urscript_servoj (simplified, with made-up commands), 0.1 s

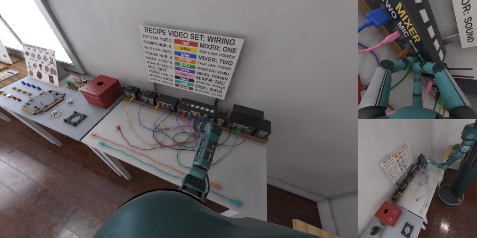R joints 42 23 86 36 -77 42, 571 -347 80, 65 -54 -53, -36 -83 42, 9, tips 0 -17 152, -4 -2 142, -15 9 151. Torso joints 693. Base. Head -18 50. Camera 98 -19 734, 62 -20 -76, -30 -95 0
servoj([0.7267, 0.4042, 1.4967, 0.6287, -1.3500, 0.7401])
rq_move(239)
set_thumb([0.000, -0.017, 0.152])
set_index([-0.004, -0.002, 0.142])
set_middle([-0.015, 0.009, 0.151])
set_torso([0.693])
set_base([0.000, 0.000, 0.0000])
set_head([-0.3085, 0.8693])

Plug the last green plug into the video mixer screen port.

servoj([0.7265, 0.3940, 1.5083, 0.6277, -1.3376, 0.7363])
rq_move(244)
set_thumb([0.000, 0.006, 0.139])
set_index([-0.014, -0.008, 0.135])
set_middle([0.011, -0.006, 0.133])
set_base([0.000, 0.000, -0.0003])
